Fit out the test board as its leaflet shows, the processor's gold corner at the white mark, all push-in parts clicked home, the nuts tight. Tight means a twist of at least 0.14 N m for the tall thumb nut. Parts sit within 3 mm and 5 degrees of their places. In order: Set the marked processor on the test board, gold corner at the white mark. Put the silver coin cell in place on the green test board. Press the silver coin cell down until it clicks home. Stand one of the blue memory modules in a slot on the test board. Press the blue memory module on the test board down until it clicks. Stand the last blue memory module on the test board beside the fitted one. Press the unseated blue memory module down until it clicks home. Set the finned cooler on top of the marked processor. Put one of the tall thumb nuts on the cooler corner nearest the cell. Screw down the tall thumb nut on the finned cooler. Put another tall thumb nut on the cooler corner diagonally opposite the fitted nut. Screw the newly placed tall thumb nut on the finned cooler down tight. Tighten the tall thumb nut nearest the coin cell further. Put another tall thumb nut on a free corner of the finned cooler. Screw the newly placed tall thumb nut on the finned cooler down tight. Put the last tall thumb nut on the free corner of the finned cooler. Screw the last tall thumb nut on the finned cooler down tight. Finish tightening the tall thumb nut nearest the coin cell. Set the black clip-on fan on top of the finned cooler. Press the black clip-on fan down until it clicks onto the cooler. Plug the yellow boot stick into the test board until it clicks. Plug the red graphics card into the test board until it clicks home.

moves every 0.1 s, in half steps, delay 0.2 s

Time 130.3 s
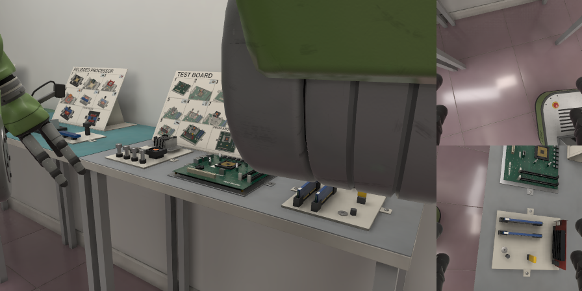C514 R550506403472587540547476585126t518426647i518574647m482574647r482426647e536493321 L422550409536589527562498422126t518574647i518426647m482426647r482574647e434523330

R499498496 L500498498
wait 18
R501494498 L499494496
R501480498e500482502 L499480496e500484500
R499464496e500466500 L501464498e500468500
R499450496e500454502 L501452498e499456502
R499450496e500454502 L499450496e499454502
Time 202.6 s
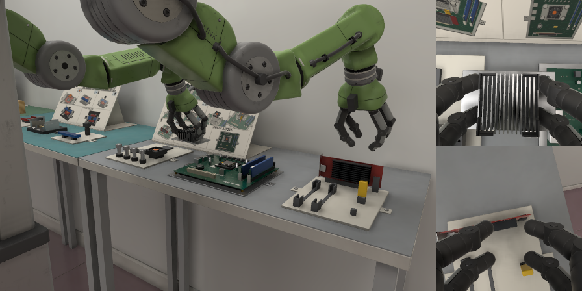C514 R584541437530591530571500429030t518477647i518523647m482523647r482477647e505504373 L484554504524591535582501443050t518532646i518466646m482466646r482533645e416503426

L581500418
L571502427
L549512451
L525522473
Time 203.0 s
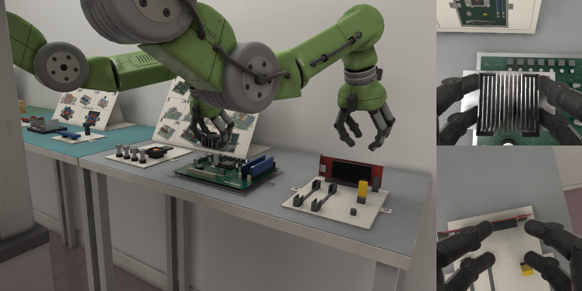C514 R584541437530590530571500429030t518477647i518523647m482523647r482477647e505504373 L500555488524590536582501442050t518532646i518466646m482466646r482533645e420503424

L507516490
hold
L497496500
hold
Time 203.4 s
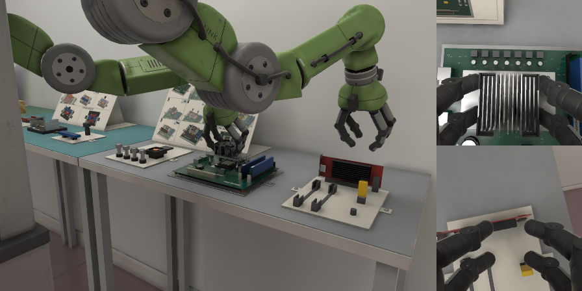C514 R584541437530591530571500429030t518477647i518523647m482523647r482477647e505504373 L508559481524590535582501442050t518532646i518466646m482466646r482533645e423504424

hold
hold
hold
L496498501
hold
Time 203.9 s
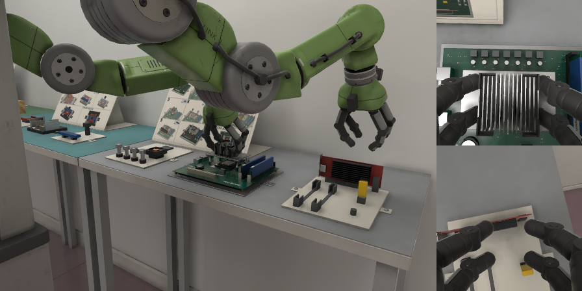C514 R584541437530590530571500429030t518477647i518523647m482523647r482477647e505504373 L508558481525590535582500442050t518532646i518466646m482466646r482533645e423504424

hold
hold
L500508500498500501500
L500518500
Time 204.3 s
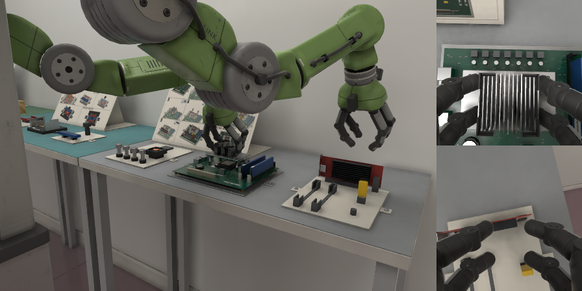C514 R584541437530590530571500429030t518477647i518523647m482523647r482477647e505504373 L507558481525590535582500442050t518532646i518466646m482466646r482533645e423504424

L500522500
L497522500
L497512500
hold
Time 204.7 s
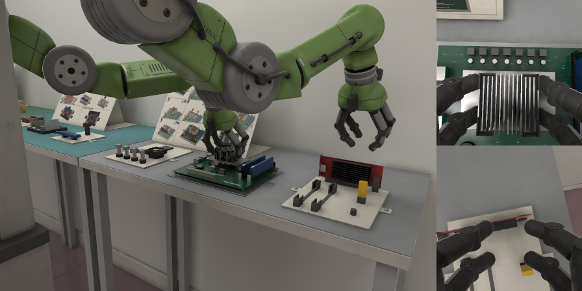C514 R584541437530591530571500429030t518477647i518523647m482523647r482477647e505504373 L508563482524591535582500442050t518532646i518466646m482466646r482533645e424505424

L496500498
hold
Lt500478494i500533490m500529492r500473493
Lt500492498i500512498m500510498r500491498
L497498500t500501500i500499500m500499500r500501500
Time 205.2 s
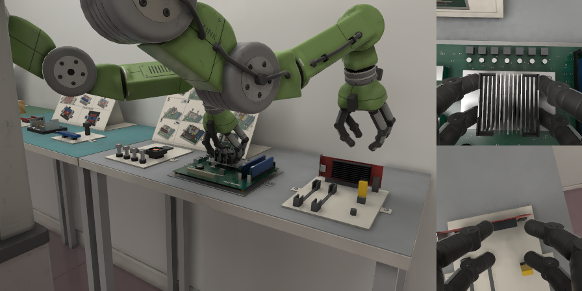C514 R584541437530590530571500429030t518477647i518523647m482523647r482477647e505504373 L508563482524591535582500442052t518533646i518466646m482466646r482534646e424505424

Lt500501500i500499500m500499500r500501500
L499498498500498500500t500501500i500498500m500498500r500501500
Lt500502500i500498500m500498500r500501500
Lt500505500i500496500m500496500r500504500
Li500496500m500496500r500505500
Li500498500m500497501r500504501
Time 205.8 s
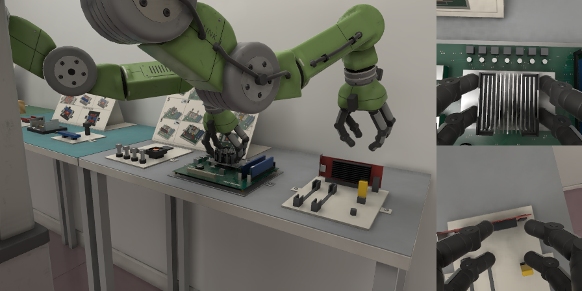C514 R584541437530590530571500429030t518477647i518523647m482523647r482477647e505504373 L508563481524591535582500443057t518536646i518463646m482463646r482535646e424505424

L497496500m500499501
L497480500
L494464499t500497500i500503500m500503500r500497500
L484450502496492498500t500492500i500508500m500508500r500491500
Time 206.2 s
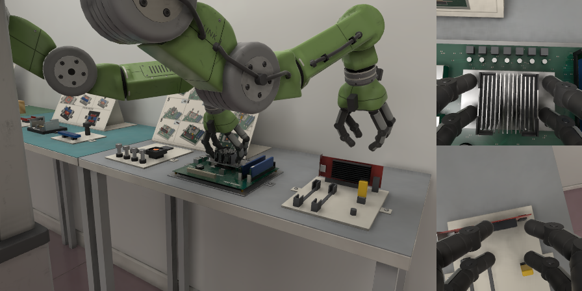C514 R584541437530590530571500429030t518477647i518523647m482523647r482477647e505504373 L508563481524591535582500443063t518540646i518460646m482459647r482540646e424504424

L467446506489482495500t500488500i500512500m500512500r500488500
L440462513479460491500t500488500i500512500m500512500r500488500
L415484519469438490500t500490500i500511500m500512500r500489500
L402496521466428490500t500493499i500510498m500511498r500489498
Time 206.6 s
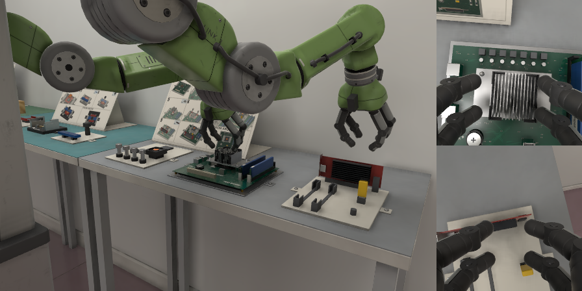C514 R584541437530590530571500429030t518477647i518523647m482523647r482477647e505504373 L503553482523592532587495451046t518531646i518468646m482468647r482531647e420502424

L397498521465424493500t500499500i500501500m500502500r500499500
L391500519465422495500t500498499i500503499m500504499r500496499
L388500518466418497500t500488496i500516495m500517494r500484494
L381502516467414502500t500499501i500500501m500500501r500500501
